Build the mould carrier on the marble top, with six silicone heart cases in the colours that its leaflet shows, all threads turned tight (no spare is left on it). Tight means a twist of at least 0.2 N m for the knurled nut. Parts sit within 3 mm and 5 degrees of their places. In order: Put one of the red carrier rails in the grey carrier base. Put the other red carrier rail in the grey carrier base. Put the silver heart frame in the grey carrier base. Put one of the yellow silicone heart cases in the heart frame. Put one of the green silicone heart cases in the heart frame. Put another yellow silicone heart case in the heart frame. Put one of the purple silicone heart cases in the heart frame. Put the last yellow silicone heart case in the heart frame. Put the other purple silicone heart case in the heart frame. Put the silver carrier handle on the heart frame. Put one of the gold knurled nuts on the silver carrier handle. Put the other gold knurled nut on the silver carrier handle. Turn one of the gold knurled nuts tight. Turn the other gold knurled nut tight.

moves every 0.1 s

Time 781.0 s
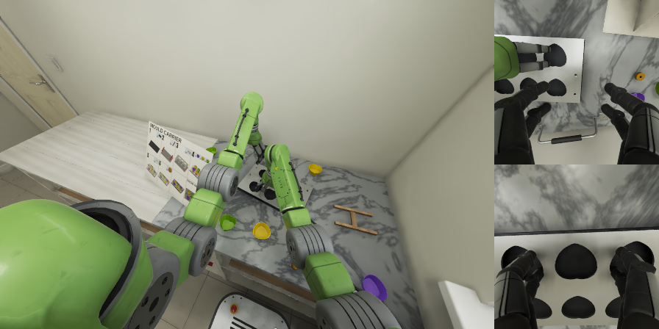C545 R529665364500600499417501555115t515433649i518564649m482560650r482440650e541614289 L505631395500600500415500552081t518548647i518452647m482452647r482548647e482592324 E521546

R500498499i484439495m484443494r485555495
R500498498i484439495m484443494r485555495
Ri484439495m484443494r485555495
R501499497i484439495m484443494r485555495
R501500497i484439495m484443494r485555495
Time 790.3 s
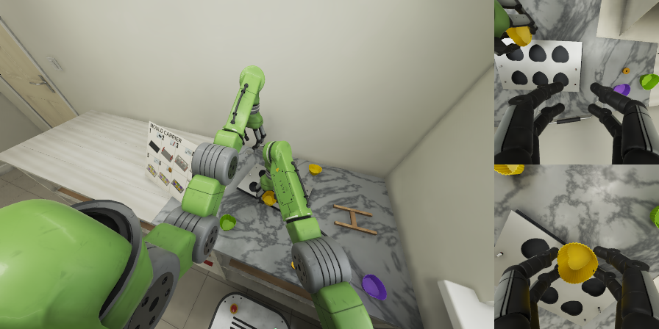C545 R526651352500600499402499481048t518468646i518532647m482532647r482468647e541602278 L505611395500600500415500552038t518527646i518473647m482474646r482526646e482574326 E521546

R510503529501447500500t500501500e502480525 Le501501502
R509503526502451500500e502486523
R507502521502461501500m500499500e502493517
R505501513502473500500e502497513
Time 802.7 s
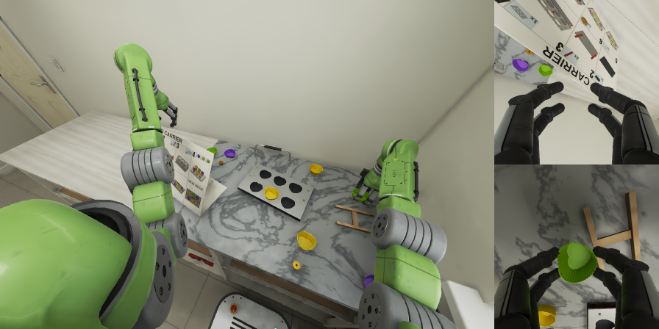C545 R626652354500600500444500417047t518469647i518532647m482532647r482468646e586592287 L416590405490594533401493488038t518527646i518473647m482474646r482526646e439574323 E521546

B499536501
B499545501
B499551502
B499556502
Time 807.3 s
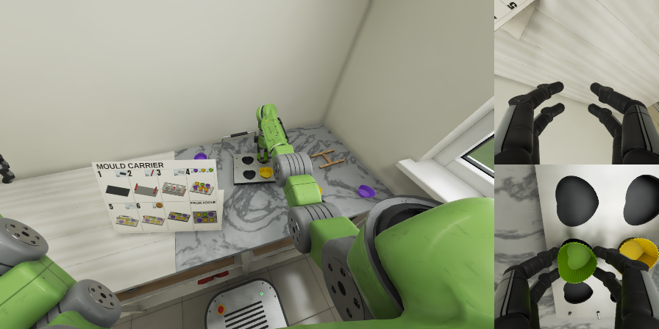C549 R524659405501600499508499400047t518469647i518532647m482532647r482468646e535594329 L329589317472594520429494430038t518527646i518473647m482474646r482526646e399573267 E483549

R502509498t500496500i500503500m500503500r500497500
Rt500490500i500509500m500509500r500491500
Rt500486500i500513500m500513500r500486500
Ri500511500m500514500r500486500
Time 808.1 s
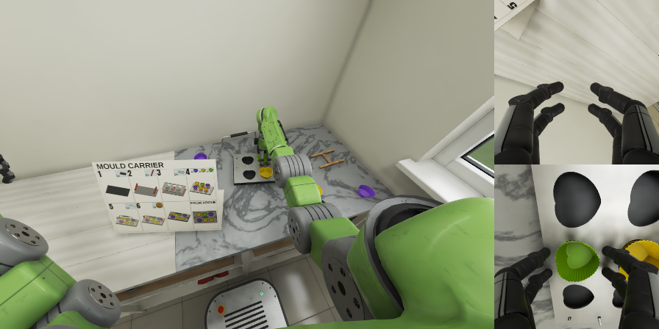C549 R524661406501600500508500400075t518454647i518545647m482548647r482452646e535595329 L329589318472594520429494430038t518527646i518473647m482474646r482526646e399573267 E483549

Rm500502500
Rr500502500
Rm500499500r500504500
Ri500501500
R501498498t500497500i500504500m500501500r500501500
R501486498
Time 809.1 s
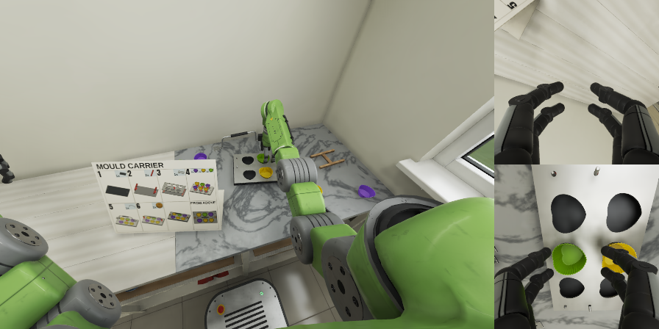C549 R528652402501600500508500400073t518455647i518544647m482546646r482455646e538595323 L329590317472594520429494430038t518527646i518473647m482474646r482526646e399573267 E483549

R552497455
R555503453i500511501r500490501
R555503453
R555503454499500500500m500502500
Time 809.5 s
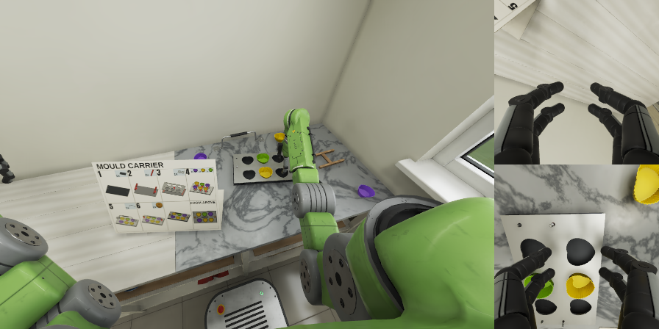C548 R548651385501600501508501400072t518456647i518544647m482543646r482457647e547602305 L329589318472594520429494430038t518527646i518473647m482474646r482526646e398573267 E483549

R554503454
R554503454
R552503456
R543503463
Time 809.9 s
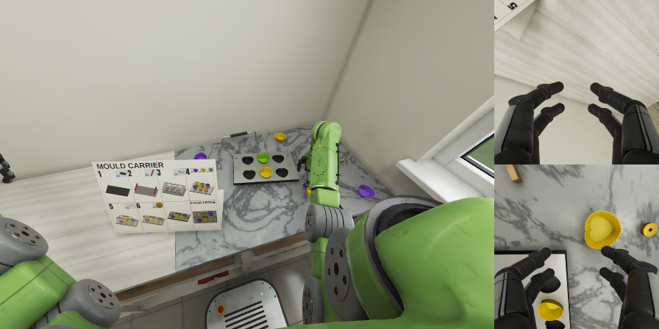C548 R572652364500600501508501400073t518455647i518544647m482544646r482456647e553604290 L329589318472594520429494430038t518527646i518473647m482474646r482526646e398573268 E483549

R531502473
R517501486
R507501495
R502501499499500500500
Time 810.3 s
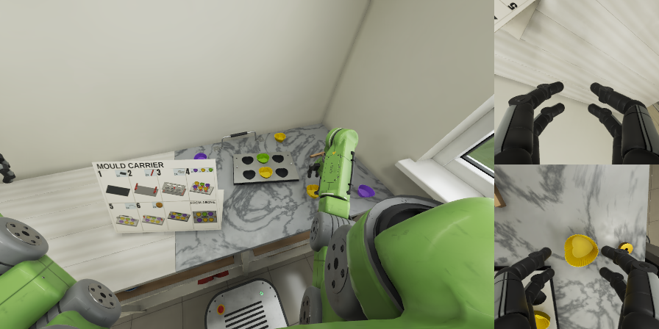C548 R580652357500600501508501400073t518455647i518544647m482544646r482456647e555604286 L328589318472594520429494430038t518527646i518473647m482474646r482526646e398573268 E483549

R501500499
hold
R500501498
R500508496500501500500
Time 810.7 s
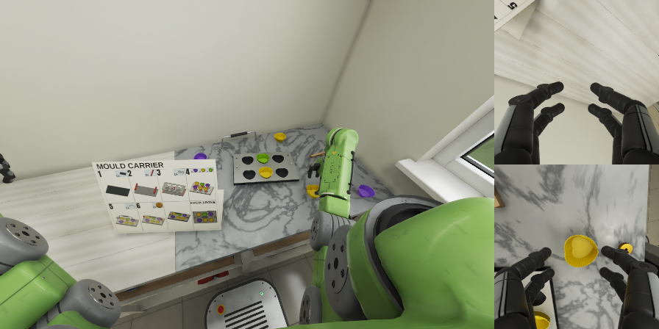C548 R580653357500600500508500400073t518455647i518544647m482544646r482456647e555604285 L329589318472594520429494430038t518527646i518473647m482474646r482526646e398573268 E483549

R501515494500503500500
R501519495
R501518497
R501517498500501500500
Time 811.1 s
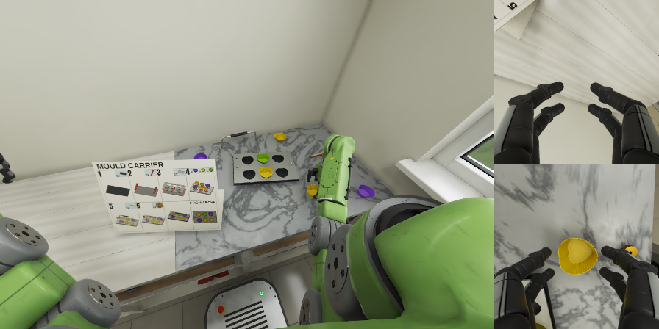C548 R580659356500600500506500400073t518455647i518544647m482544646r482456647e554608284 L329589318472594520429494430038t518527646i518473647m482474646r482526646e398573268 E483549

R501515498
R501509499
hold
R501500499
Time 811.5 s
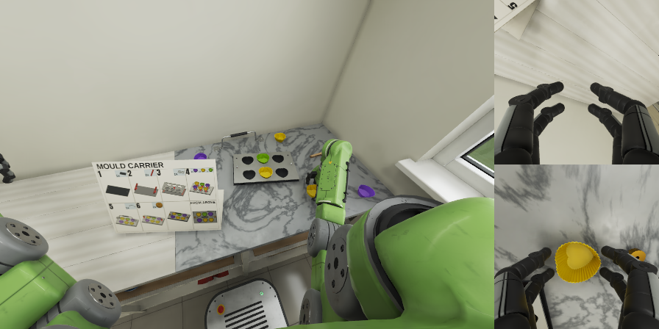C548 R580663355500600500505500400073t518455647i518544647m482544646r482456647e554610284 L329589318472594520429494430038t518527646i518473647m482474646r482526646e398573268 E483549

hold
Rt500503500i500497500m500497500r500503500
Rt500508500i500492500m500491500r500508500
Rt500502500i500498500m500498500r500502500
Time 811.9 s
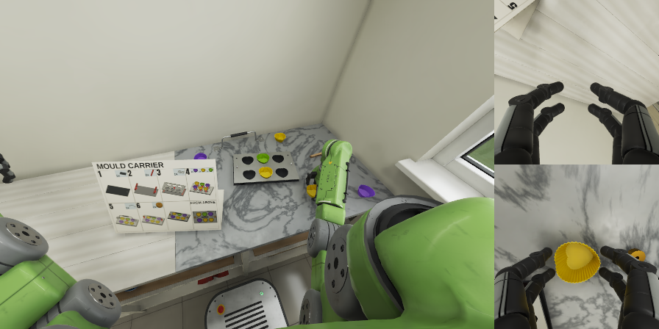C548 R580664355500600500505500400070t518457647i518543647m482543646r482457647e554611283 L329589318472594520429494430038t518527646i518473647m482474646r482526646e398573268 E483549

Rt500503500i500496500m500496500r500504500
Rt500504500i500496500m500496500r500504500
Ri500495500m500495500r500505500
Rt500505500i500495500m500495500r500505500
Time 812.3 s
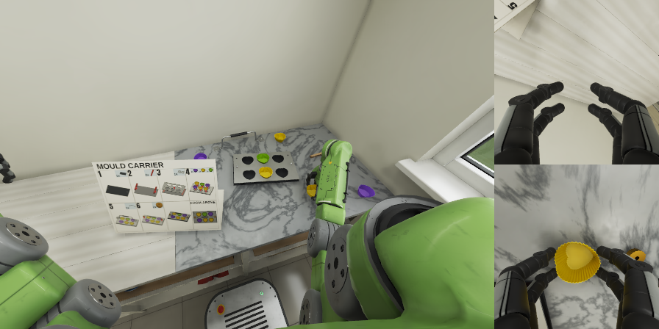C548 R580664355500600500505500400059t518463647i518538647m482537647r482463647e554611283 L329589318472594520429494430038t518527646i518473647m482474646r482526646e398573268 E483549

Ri500496500m500496500r500504500
Rr500503499
Rt500503499i500496499m500496499r500504499
Ri500496499m500496499r500504499
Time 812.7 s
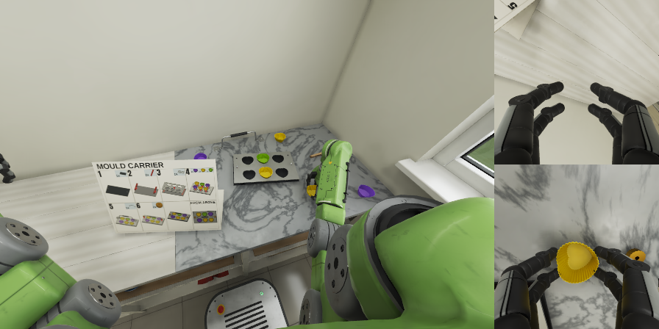C548 R580664355500600500505500400052t518466647i518534647m482533647r482467646e554611283 L329589318472594520429494430038t518527646i518473647m482474646r482526646e398573268 E483549

Rt500503500
hold
Rt500501500i500499500m500499500r500501500
R500497500
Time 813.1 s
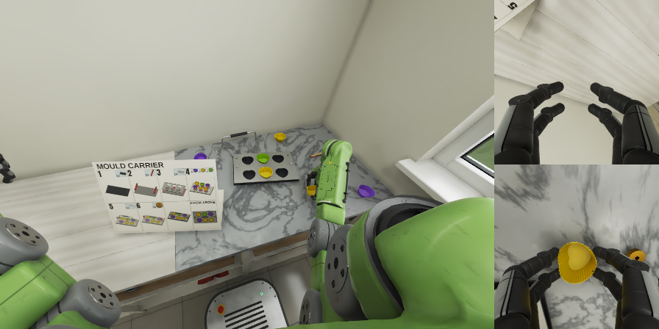C548 R580664355500600500505500400047t518469646i518531646m482531646r482469646e554611283 L329589318472594520429494430038t518527646i518473647m482474646r482526646e398573268 E483549

R500485500t500501500i500499500m500498500r500501500
R497470502t500499500i500500501m500500501r500500501
R487462510t500501500i500499500m500499500r500501500
R474464521500499500500m500499500r500501500
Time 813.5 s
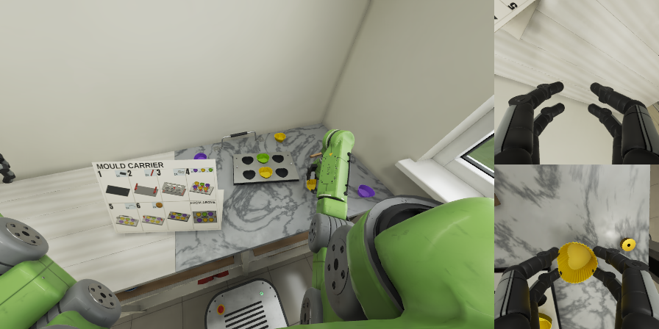C548 R578654357500600500504500400048t518468646i518532647m482532647r482468646e554606285 L329589318472594520429494430038t518527646i518473647m482474646r482526646e398573268 E483549

R461478532t500501500
R452493540500499501500
R448504543500499501500
R449506541
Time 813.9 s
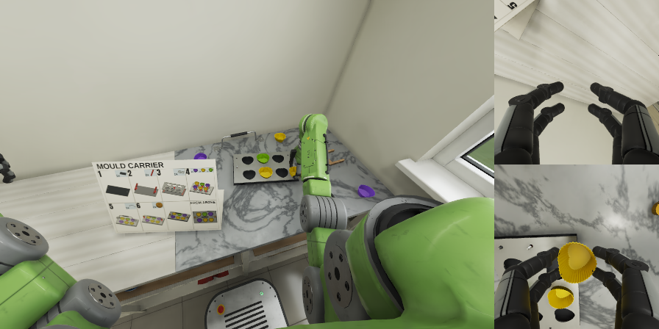C548 R560649372500600499506499400047t518469646i518531646m482531646r482469646e550602298 L329589318472594520429494430038t518527646i518473647m482474646r482526646e398573268 E483549

R458506533501499501500
R470504524
R485501512
R495500503
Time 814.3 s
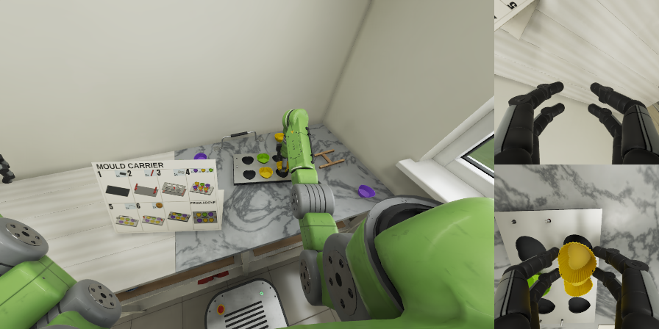C549 R546651383500600499507499400047t518469646i518531646m482531646r482469646e546602307 L329590318472594520429494430038t518527646i518473647m482474646r482526646e399573267 E483549

hold
hold
R502500500501500500500
R501500500
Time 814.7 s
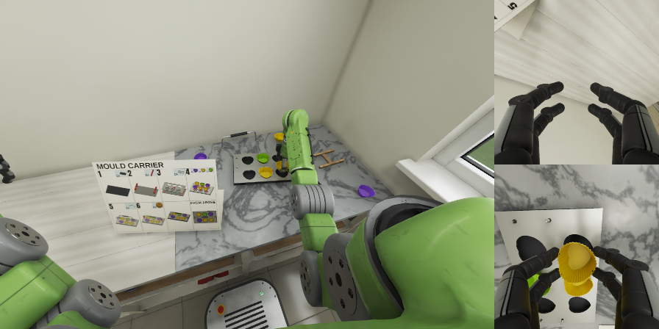C549 R546651383500600500507500400047t518469646i518531646m482531646r482469646e546602307 L329589318472594520429494430038t518527646i518473647m482474646r482526646e398573267 E483549

R501506499
R502516498501499499500
R503524498
R502525499501499499500
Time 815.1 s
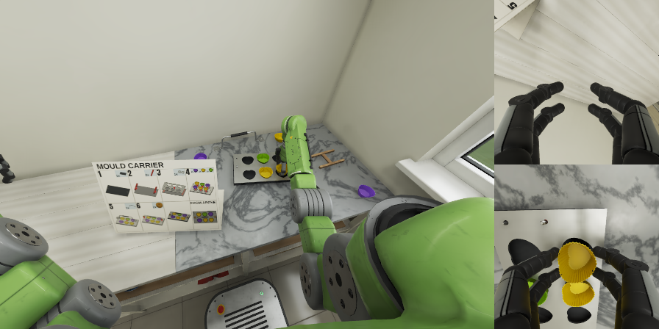C549 R547658383501600501508501400047t518469646i518531646m482531646r482469646e546606306 L329589318472594520429494430038t518527646i518473647m482474646r482526646e398573267 E483549

R502519499t500499500i500501500m500501500r500499500
R501510499t500493501i500507501m500506501r500494501
Rt500488500i500512500m500513500r500488500
Rt500487500i500513500m500514500r500487500
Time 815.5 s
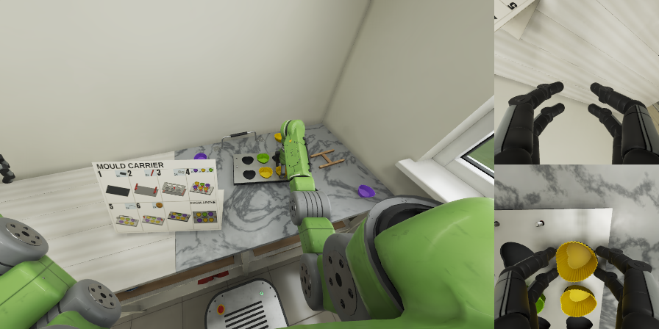C548 R547661383501600501508501400063t518460647i518538647m482536646r482461647e546609306 L329589318472594520429494430038t518527646i518473647m482474646r482526646e398573267 E483549

Ri500512500m500514500
Ri500509500m500512500
Ri500507500m500509500
Rm500507500
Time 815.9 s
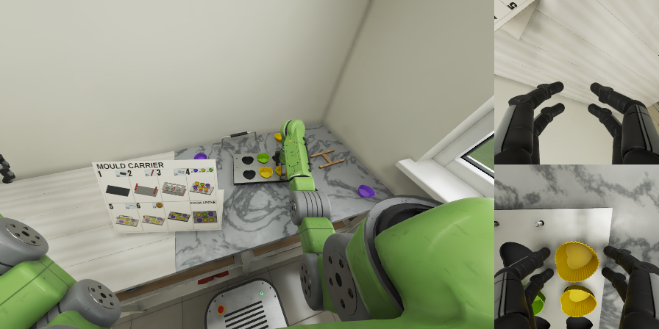C549 R547662383501600501508501400079t518454647i518549647m482549646r482455646e546609306 L329589318472594520429494430038t518527646i518473647m482474646r482526646e398573267 E483549

Ri500502500m500504500
R501500499i500498500m500497500
Ri500496500m500495500r500499500
hold
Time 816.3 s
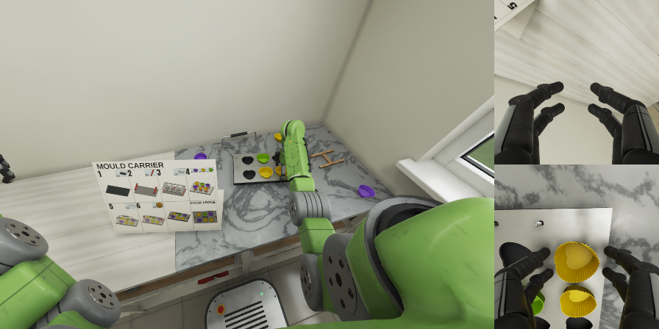C548 R547662383501600501508501400078t518454647i518547647m482548646r482454646e546609306 L329589318472594520429494430038t518527646i518473647m482474646r482526646e398573267 E483549

hold
R501485499t500498500i500501500m500501500r500496500
R504472498500504500500t500501500i500497500m500498500r500501500
R518468494500517500500t500505500i500491500m500491500r500510500
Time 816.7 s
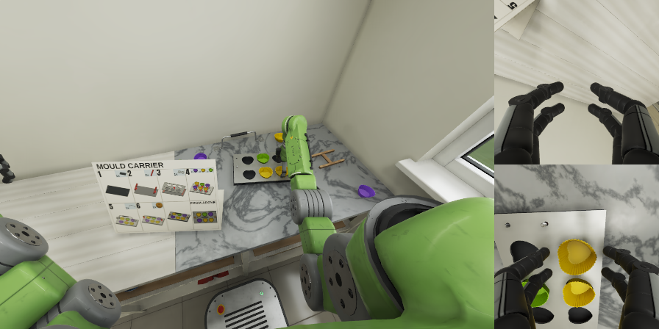C549 R548655383501600502504502400076t518454647i518546647m482546646r482453646e546606305 L329589318472594520429494430038t518527646i518473647m482474646r482526646e398573267 E483549

R535477488500533501500t500515499i500478498m500477498r500524498
R549487485500545501500t500503500i500496500m500495500r500505500
R555496484500551501500t500496500i500507500m500507500r500493500
R557501484500553501500i500512501m500512501r500487501
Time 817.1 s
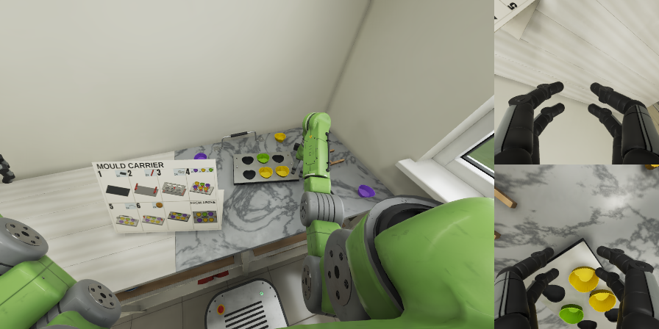C548 R564650378501600502451502413062t518459647i518538646m482537646r482463646e552606303 L329589318472594520429494430038t518527646i518473647m482474646r482526646e398573267 E483549

R557502484500553501500
R557502484499553501500
R557501484500553501500
R556501483500552500500
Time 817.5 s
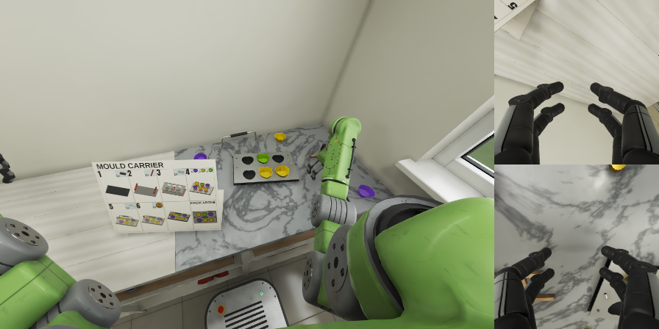C549 R590651371500600501402500479073t518456647i518544647m482544646r482456647e561610301 L329589318472594520429494430038t518527646i518473647m482474646r482526646e398573267 E483549

R556502483500553500500
R556502483500553500500
R557501484500553500500
R556501484500553500500
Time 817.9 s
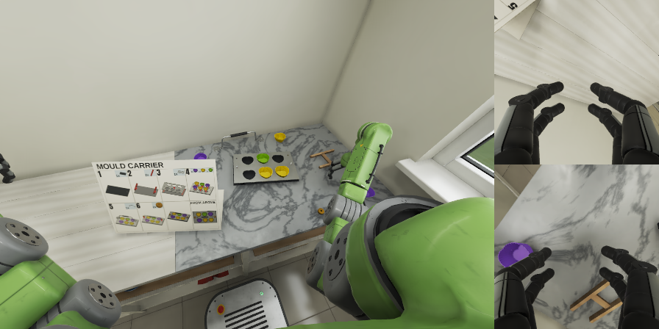C548 R610652365500600501410500544073t518456647i518544647m482544646r482456647e572612302 L329589318472594520429494430038t518527646i518473647m482474646r482526646e398573267 E483549

R556501484500552500500
R555501483500552500500
R552500484500549500500
R542500487500540499500
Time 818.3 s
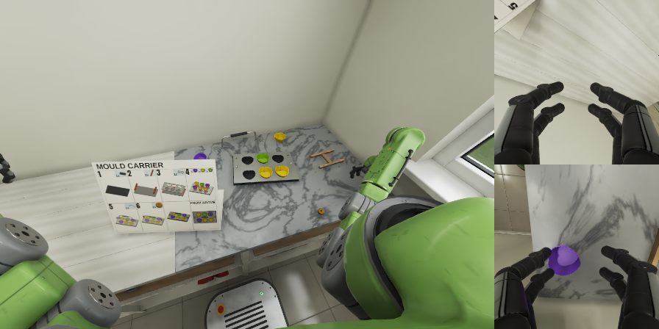C549 R632652358499600500462500593073t518456647i518544647m482544646r482456647e584612303 L328589318472594520429494430038t518527646i518473647m482474646r482526646e398573267 E483549

R531500490500530499500
R516500494500516499500
hold
hold
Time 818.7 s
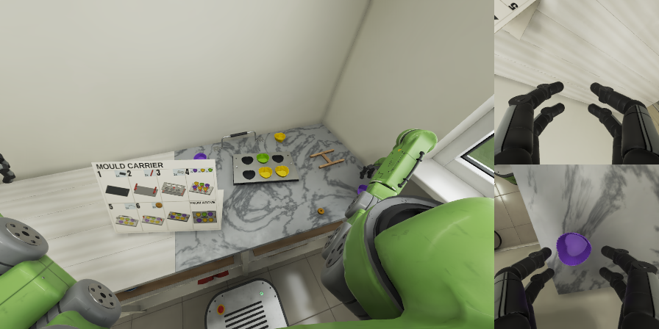C549 R641653356500600500489500599073t518456647i518544647m482544646r482456647e589611303 L328589318472594520429494430038t518527646i518473647m482474646r482526646e398573267 E483549

R499498500501500500500
hold
hold
hold
hold
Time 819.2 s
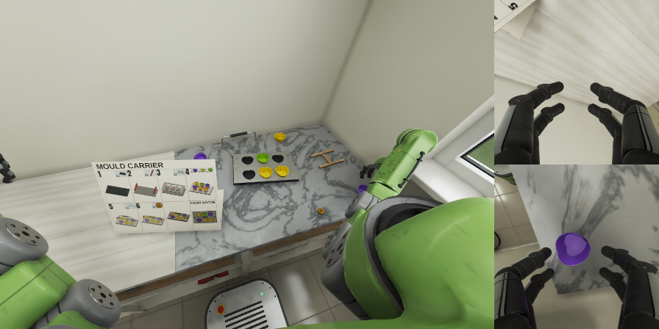C549 R641653356500600501489499599073t518456647i518544647m482544646r482456647e589612303 L328589318472594520429494430038t518527646i518473647m482474646r482526646e398573267 E483549

R498500499
hold
hold
hold
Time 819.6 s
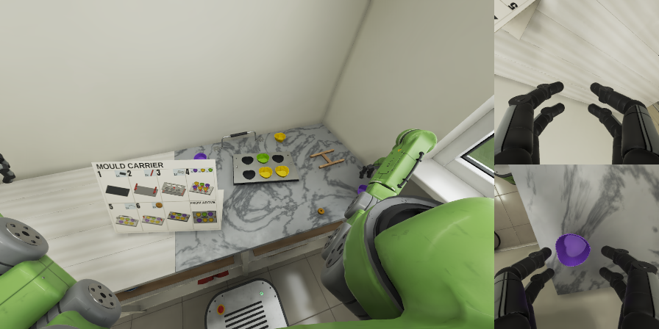C549 R640653356500600501489499599073t518456647i518544647m482544646r482456647e589612303 L328589318472594520429494430038t518527646i518473647m482474646r482526646e398573267 E483549

R499507496500494500500
R498514493499490500500
R498518492499491500500
R499516496500495499500
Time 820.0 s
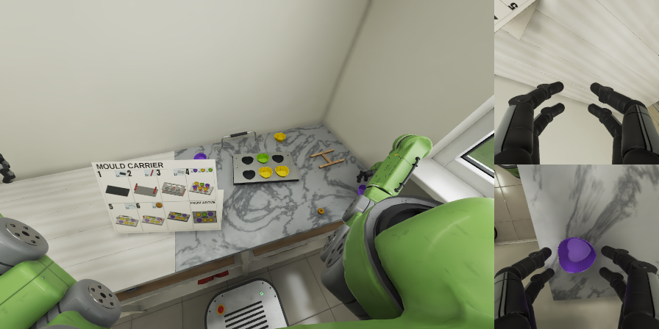C549 R640658354500600500479500598073t518456647i518544647m482544646r482456647e588614302 L328589318472594520429494430038t518527646i518473647m482474646r482526646e398573267 E483549

R499517497
R499515499500499500500
R500509499
hold
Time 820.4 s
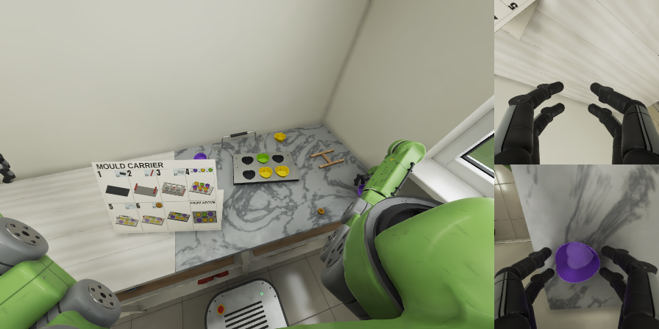C549 R640664354500600499477501597073t518456647i518544647m482544646r482456647e587617301 L328589318472594520429494430038t518527646i518473647m482474646r482526646e398573267 E483549

hold
hold
Rt500506500i500495500m500494500r500505500
Rt500511500i500489500m500490500r500511500
Rt500503500i500496500m500496500r500504500
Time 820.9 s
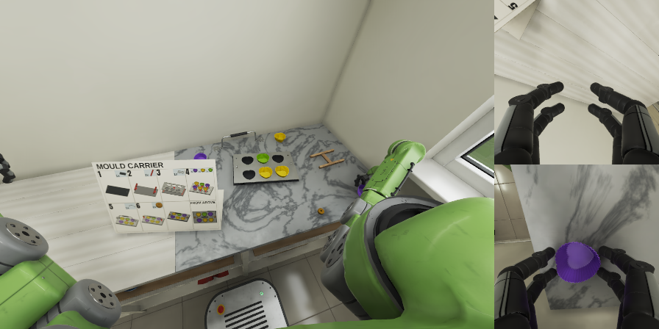C548 R640663354500600500478500597059t518463647i518538647m482538647r482462647e587617301 L328589318472594520429494430038t518527646i518473647m482474646r482526646e398573267 E483549

Rt500501500m500499500r500501500
Rt500503500i500496500m500496500r500504500
Rt500504500
hold
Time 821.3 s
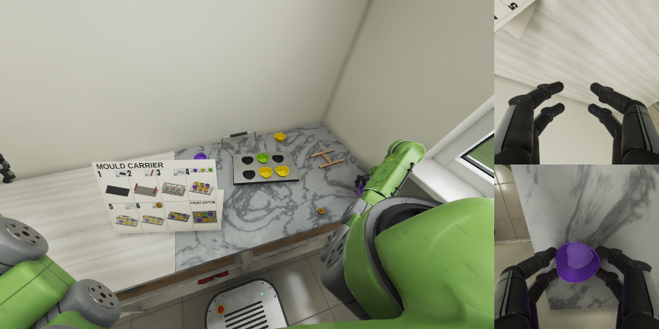C549 R640664354500600500478500597055t518465647i518535647m482535647r482465647e587617301 L328589318472594520429494430038t518527646i518473647m482474646r482526646e398573267 E483549

Rt500501500i500499500m500499500r500501500
Rt500502499i500497499m500497499r500503499
Ri500497499
Rt500503499i500496499m500496499r500504499
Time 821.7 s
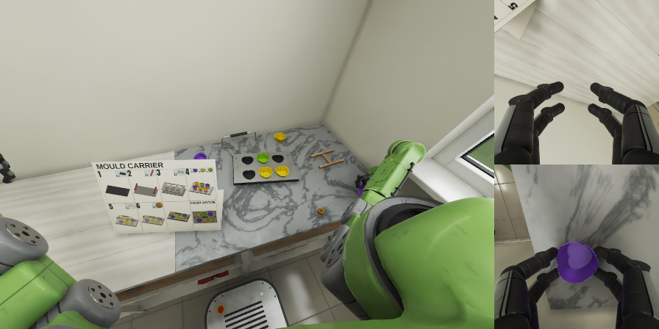C549 R640664354500600500478500597051t518466646i518533646m482533646r482467646e587617301 L328589318472594520429494430038t518527646i518473647m482474646r482526646e398573267 E483549

Rt500502500m500497500
hold
Rt500502500i500498500r500502500
Rt500501500
hold
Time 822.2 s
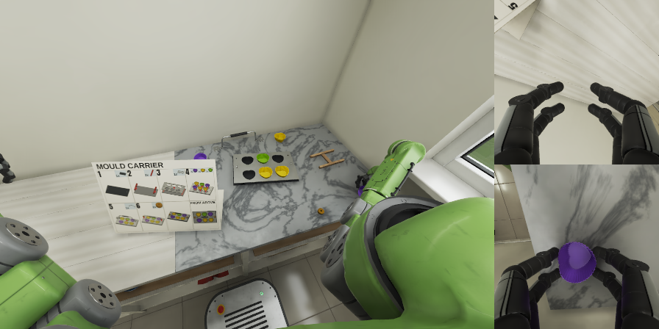C549 R640664354500600500478500597047t518468646i518531646m482531646r482469646e587617301 L328589318472594520429494430038t518527646i518473647m482474646r482526646e398573267 E483549

R499492499
R498478500500499500500
R492465504501493500500
R482459509500484500500i500501500m500501500r500499500
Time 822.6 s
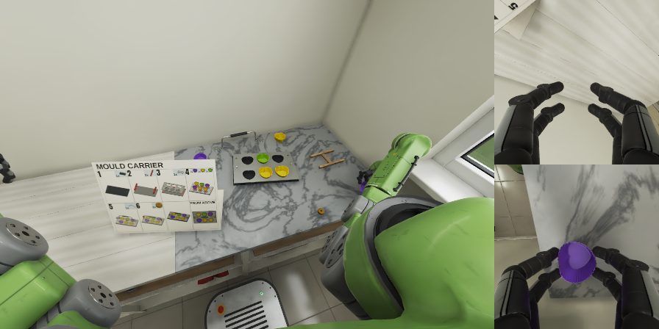C549 R638656355501600500474500597047t518468646i518531646m482531646r482469646e587614301 L328589318472594520429494430038t518527646i518473647m482474646r482526646e398573267 E483549

R467466517500471500500i500500501m500500501r500500501
R453480525500458500500
R443494530499450501500i500499500
R441500532499448501500m500499500
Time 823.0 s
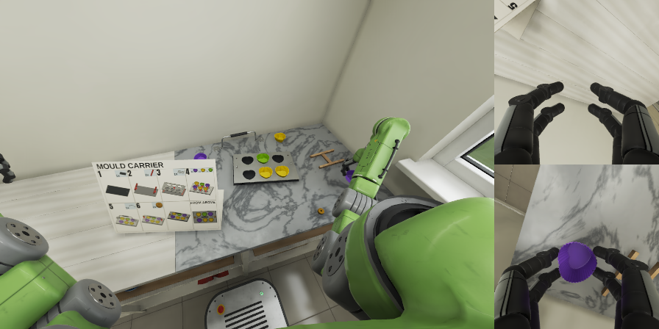C548 R622647365501600500429500570048t518468646i518532647m482532647r482469647e579609305 L328589318472594520429494430038t518527646i518473647m482474646r482526646e398573268 E483549

R441502532499447501500
R441502531500447500500
R441502531500447500500
R442501531501448501500
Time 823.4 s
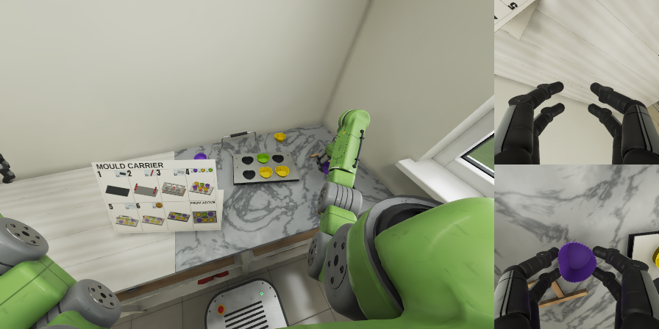C549 R597648378501600500400501502048t518468646i518531647m482532647r482469647e567607310 L329589318472594520429494430038t518527646i518473647m482474646r482526646e398573267 E483549

R442501532501448501500
R442502531501447500500
R442502531500447500500
R442502531500448500500
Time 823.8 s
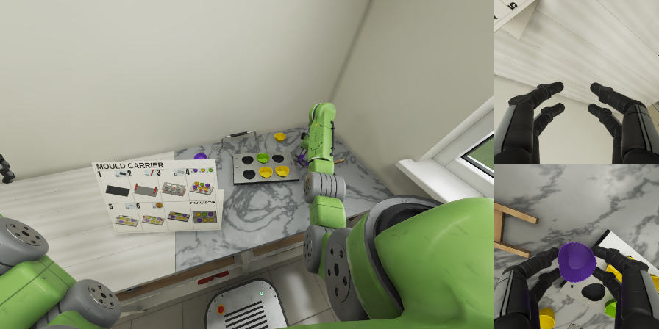C549 R570649393501600499432500427048t518468646i518531647m482532647r482469647e558603318 L329589318472594520429494430038t518527646i518473647m482474646r482526646e398573267 E483549

R442502532501448501500
R443502531501449501500t500499501i500501500m500501500r500499500
R451501527501455501500t500500501i500499500m500500499r500500499
R462500520502465500500t500501500
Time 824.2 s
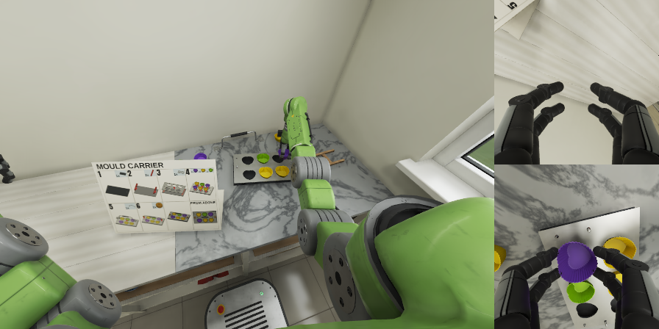C549 R549650405500600499493499400049t518467647i518532647m482532647r482468647e548596327 L329589318472594520429494430038t518527646i518473647m482474646r482526646e399573267 E483549

R477499512502478501500i500499500
R491499505501490501500
hold
hold
